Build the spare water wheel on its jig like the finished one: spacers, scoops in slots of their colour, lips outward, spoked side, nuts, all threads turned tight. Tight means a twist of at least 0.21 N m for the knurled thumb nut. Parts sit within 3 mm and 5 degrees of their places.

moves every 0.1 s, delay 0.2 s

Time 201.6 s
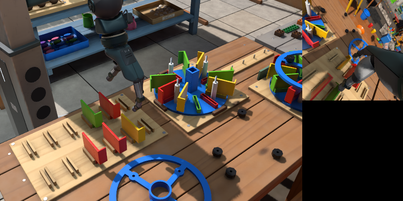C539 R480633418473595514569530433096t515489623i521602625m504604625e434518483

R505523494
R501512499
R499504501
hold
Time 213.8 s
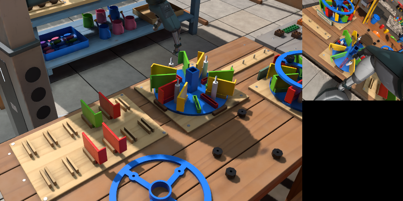C539 R509630491488594531567531433096t515490623i521600626m504604626e445502516

R500499501500499500500
hold
R500500500
hold
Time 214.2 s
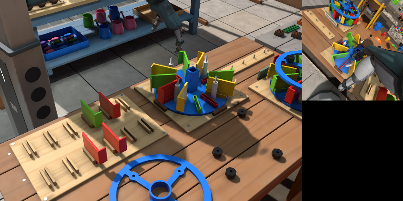C539 R509630491487595528571529436096t515490623i521600626m504604626e445502516

hold
B495500500
B485500499
B473500497
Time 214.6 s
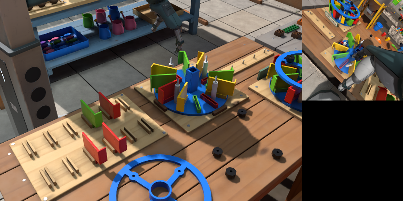C539 R509630491486595528571529436096t515490623i521600626m504604626e445502516

B462500495
B452500494
B444500494
B438500494
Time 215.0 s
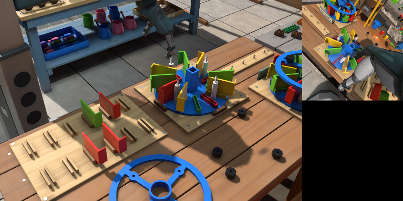C539 R498630479487595528571529436096t515490623i521600626m504604626e434502504

B435501493
B433501493
B433500494
B436500496
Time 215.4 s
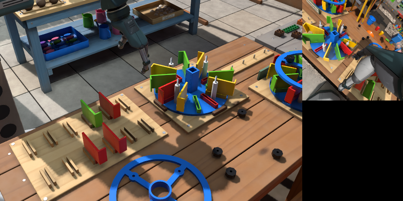C539 R480630459487595528569529434096t515490623i521600626m504604626e419502489

B441500494
B448500494
B457500495
B467500496
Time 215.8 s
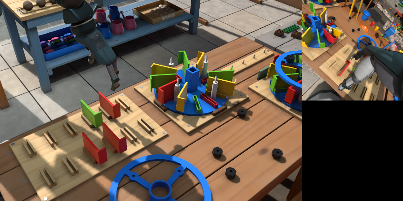C539 R461630439488595529569529433096t515490623i521600626m504604626e400502469

B478500498
B490500499
hold
hold
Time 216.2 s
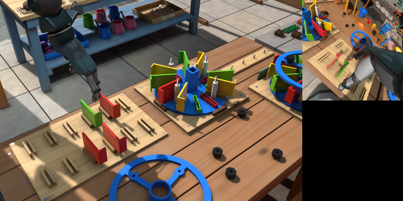C539 R451629428488595529568529433096t515490623i521600626m504604626e388502457

hold
hold
hold
hold
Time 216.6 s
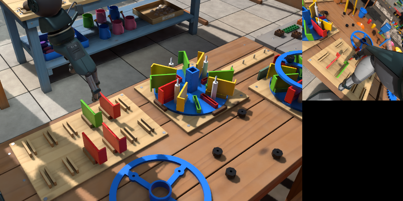C539 R451630429488595529568529433096t515490623i521600626m504604626e388502457

R502515502
R503529504
R503533504
R501527502
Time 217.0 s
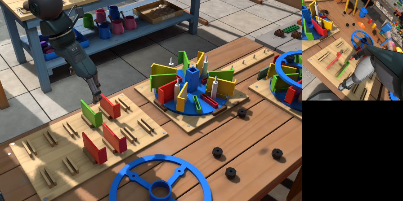C539 R452636430488595529568529433096t515490623i521600626m504604626e392505456

R499515501
R499505500
hold
hold
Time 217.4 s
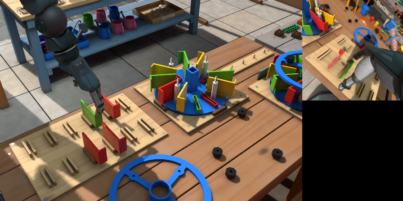C539 R452643430488595529568529433096t515490623i521600626m504604626e395510454

hold
hold
hold
R501499500
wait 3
R499509500500501500500
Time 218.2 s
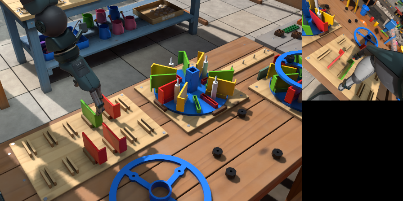C539 R452643430488595529568529433096t515490623i521600626m504604626e395510454

R499518500
R500523499
R500523499
R499521500
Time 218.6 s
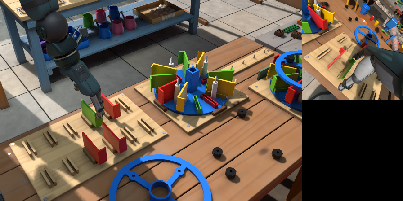C539 R452648430488595529568529432096t515490623i521600626m504604626e397512453

R499516500
R500509500
R500503500
hold
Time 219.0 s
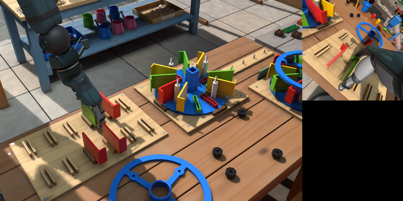C539 R452656430488595529568529432096t515490623i521600626m504604626e401519451

R499500500t500509501i500499499m500495499
Ri500492499m500489499
Rt500503501i500497500m500488500
Rt500508502i500499500m500501501
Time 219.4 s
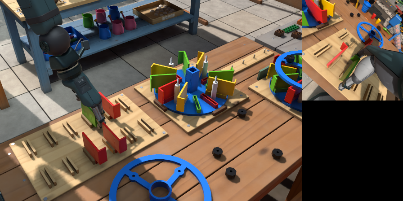C539 R452656430488595529568529432093t515492624i521599626m504601625e401519451

Rt500518503i500496502m500502501
Rt500526503i500491503m500500501
Rt500521502i500489502m500496500
Rt500520501i499486503m500494500
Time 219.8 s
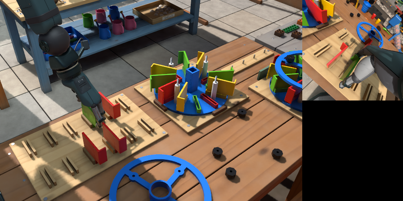C539 R452656430488595529568529432089t516496625i521600626m504599626e401519451

Rm500494500
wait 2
R500488501
R500474501
R500462500
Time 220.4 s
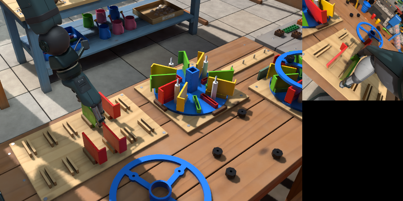C539 R452655430488595529568529432087t515496624i521599626m504597626e400518451

R501456500
R504453500501502501500
R507454501503503502500
R514460502504505503500
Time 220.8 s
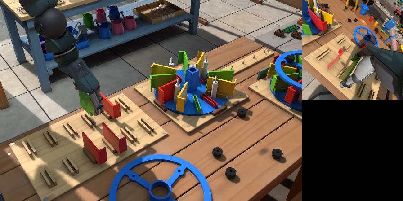C539 R452639430489595529567529432087t515496624i521599626m504597626e392506456

R520469503505507503500
R519482503505507503500
R514493502504505503500
R507499502502503502500
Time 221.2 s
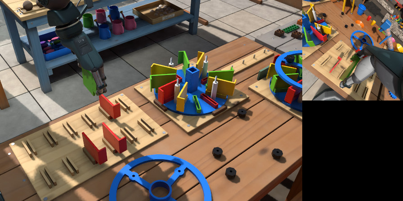C539 R457624431488593535562535429087t515496624i521599626m504597626e389502459

R503500501
hold
hold
hold
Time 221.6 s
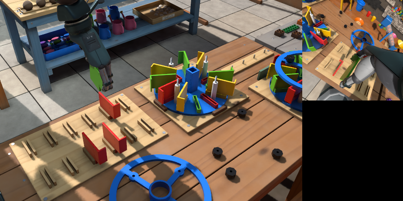C539 R461622431487591539557539428087t515496624i521599626m504597626e391503459

B502500498
B508500495
B517500490
B527500484
B536499479
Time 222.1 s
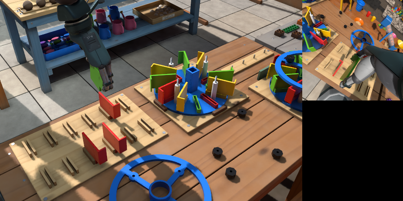C539 R462622431488591539556539427087t515496624i521599626m504597626e393503460

B543499474
R500500500 B550499471
B556498467
B562498463
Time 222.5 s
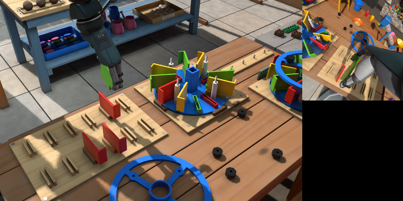C539 R471622433490591540551539424087t515496624i521599626m504597626e405503467

B566498462
R500500499 B569498461
B570497458
B571497458
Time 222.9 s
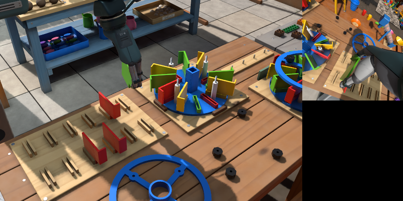C539 R484622435494591541544539419087t515496624i521599626m504597626e419503474

B570497459
B568497461
B565497463
B561498466
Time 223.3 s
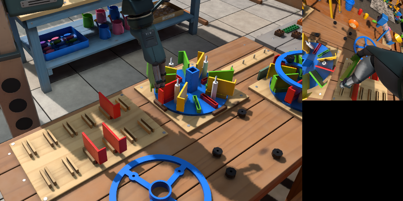C539 R500622435499591541533539414087t515496624i521599626m504597626e442503482

B555498469
R500500500 B548498472
B541499476
B533499483
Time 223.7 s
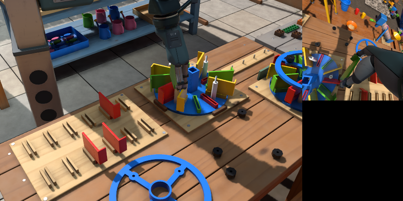C539 R517622434504591541523539411087t515496624i521599626m504597626e465503487

R500499501 B524499486
B515499491
hold
hold
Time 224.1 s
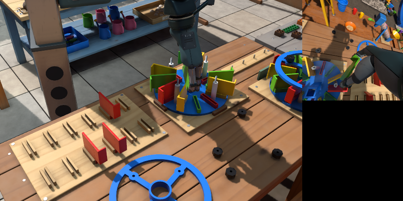C539 R524622433506591541518539410087t515496624i521599626m504597626e474503489

R499500500
hold
hold
Rt502521502i500486503m500496500
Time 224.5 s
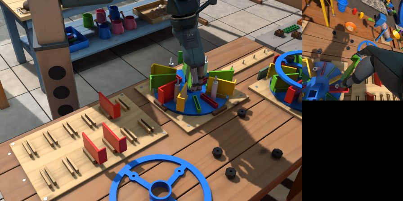C539 R524622433506591541518539410087t515496624i521599626m504597626e474503489

hold
hold
hold
R512500512500499499500 B500500500
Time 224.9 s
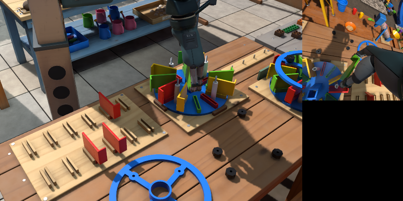C539 R524622433506591541518539410087t515496624i521599626m504597626e474503489

R524502524500498498500
R526514528500497498500
R521528524
R513539514500499499500
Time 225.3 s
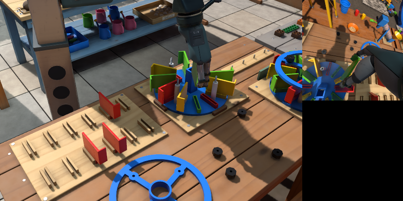C539 R531623439507591541520538410087t515496624i521599626m504597626e476503491

R506543506
R501538502500500500500
R500528500
R500515500
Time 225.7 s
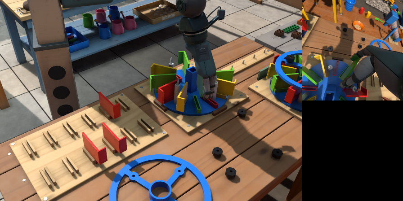C539 R535642444507591541522539411087t515496624i521599626m504597626e485513487

R500505500
hold
hold
hold
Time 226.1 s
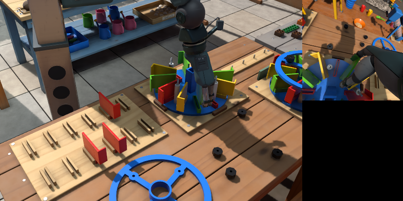C539 R535646444507591541522539411087t515496624i521599626m504597626e487515485

R499502500
R499504499
R499506499
R500505499
R499503500
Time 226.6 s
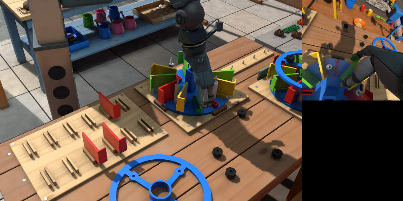C539 R535647444507591541522539411087t515496624i521599626m504597626e487516485

R498502500
R498501500
R497501500
hold
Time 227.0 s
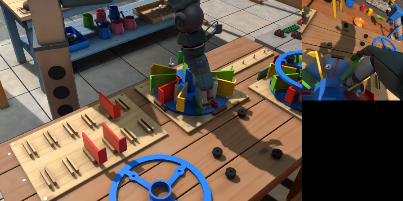C539 R534648444507591541522539411087t515496624i521599626m504597626e487517484

R499501499
R501501498
R502501497
R502501497
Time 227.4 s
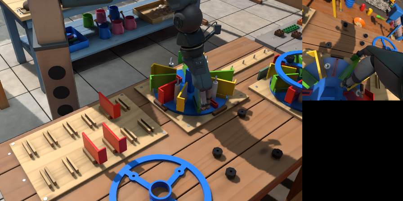C539 R534649443507591541522539410087t515496624i521599626m504597626e487517484

hold
R500501499
hold
R500501499
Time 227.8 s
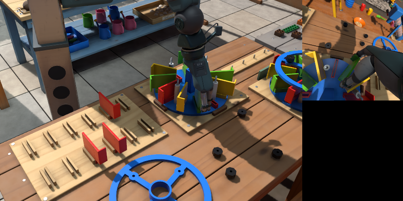C539 R534649443507591541522539411087t515496624i521599627m504597626e487518484

R500503499
R500505500
R499505501497500498500
R498504502495500496500
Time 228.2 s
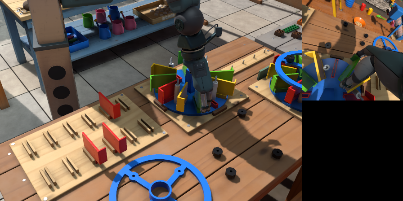C539 R534650443507591541522539411087t516495624i521598627m504597626e488519483

R496504503494500495500
R497503503495500495500
hold
hold
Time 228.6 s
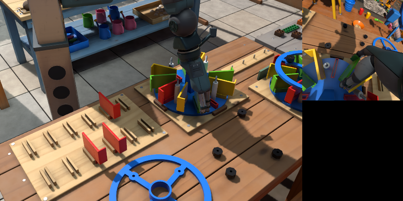C539 R533652444512593535524532408087t516496624i521598627m504597626e487518483

hold
Rt500511501i499493501m500498500
Rt500501500i500499500m500499500
Rt500498500i500502500m500502500
Rt500496500m500504500
Rm500504500
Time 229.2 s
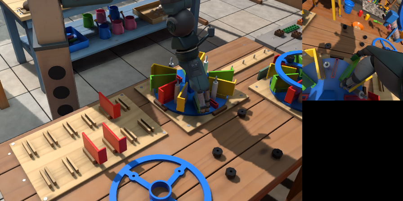C539 R533652444513593534524530408088t516495624i521599626m504598626e487518484

hold
hold
hold
hold
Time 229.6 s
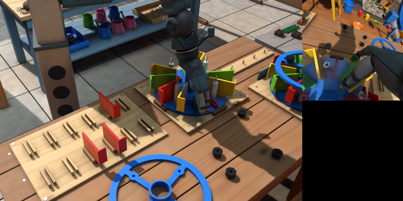C539 R533652444513593534524530408095t516491624i521599626m504602626e487518483

R500497500
R500488500i500502499
R499475501t500499500m500501500
R497463498500500500500i500503499m500502500
R494455493499498501500
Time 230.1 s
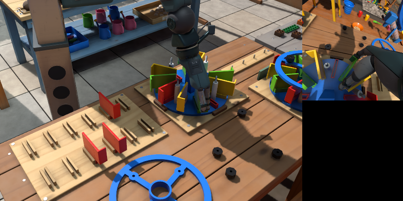C539 R533649444513593534524530408094t516491624i521598627m504602626e487516484

R487458485498495503500i500505499
R477472473496492505500m500501500
R469487465494489506500i500504499
R464496463494488507500i500503499
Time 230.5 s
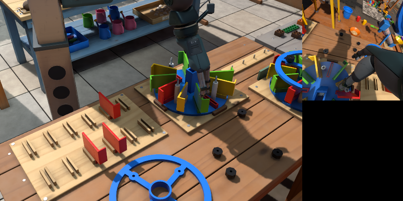C539 R529632439509594532528528408096t516490624i521600626m504603626e479506490

R461499464494488508500
R459500466494488508500
R457500467494488508500
R455500469494488508500
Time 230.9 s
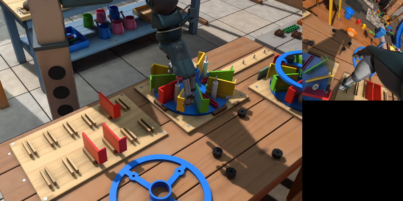C539 R511630422493597523543524413096t516490624i521602625m504604626e470505484

R454500471495488509500
R453501473495488509500
R452501475495488509500
R450500478496488509500
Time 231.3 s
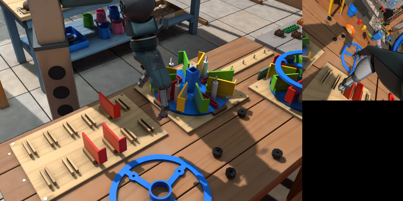C539 R495630410480597514554523419096t516490624i521602625m504604626e465506480

R450501480496488509500
R449504482496488509500
R453511485497489509500
R461522489498492507500
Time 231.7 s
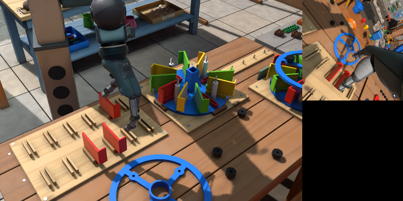C539 R471631400464593501565527429096t516490624i521602625m504604626e455508475

R473529494498495505500
R486528497499497503500
R494520499
R498510500
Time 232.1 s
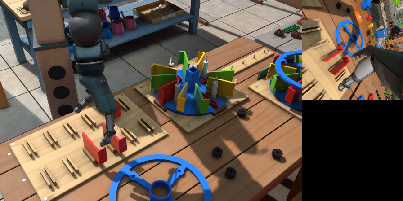C539 R459640396457590496569530434096t516490624i521602625m504604626e451513470

hold
hold
hold
hold
R501508500
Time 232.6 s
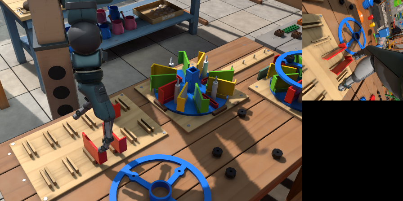C539 R458643396457590496569530434096t516490624i521602625m504604626e451516467

R501517499
R501523499
R501523499
R501520500
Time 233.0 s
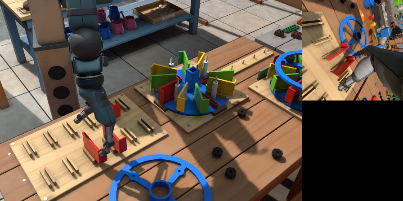C539 R459648396457590496569530434096t516490624i521602625m504604626e451519466

R500515501
R500508500
hold
R501500500
